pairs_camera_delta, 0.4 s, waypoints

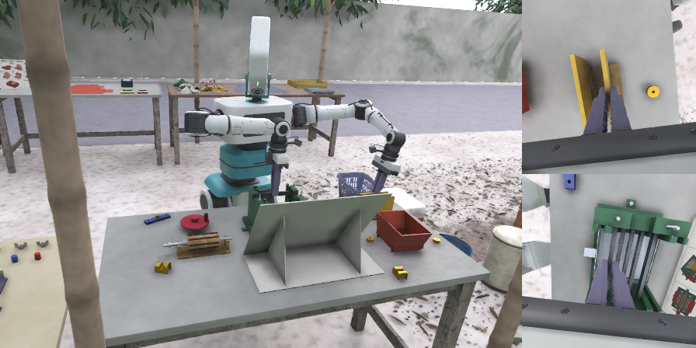R 53 68 1472, -6 93 37, 29 37 -88, 7. L 490 92 1630, -25 92 31, -28 -38 88, 6. Base. Camera 748, 5 -93 -37

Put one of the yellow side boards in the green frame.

R: position x=-2 y=+22 z=+9 rotation rx=+0.2 ry=+0.1 rz=-0.1 grip=-7 | L: position x=+0 y=+0 z=+0 rotation rx=+0.0 ry=-0.1 rz=-0.1 grip=-6 | base forward=+0 left=+0 turn_left=+0.0
